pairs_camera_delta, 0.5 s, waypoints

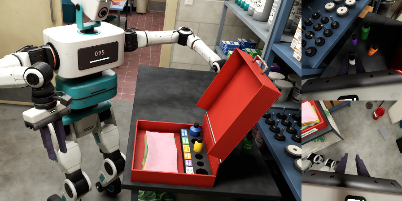R -294 163 859, 6 91 42, -57 37 -73, 32. L 406 86 1300, 29 96 4, -78 26 -57, 21. Base. Camera 780, 9 -86 -51

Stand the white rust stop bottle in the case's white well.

R: position x=+0 y=+0 z=+0 | L: position x=-17 y=-41 z=-6 rotation rx=-1.1 ry=+11.6 rz=+7.3 grip=-6 | base forward=+0 left=+0 turn_left=+0.0
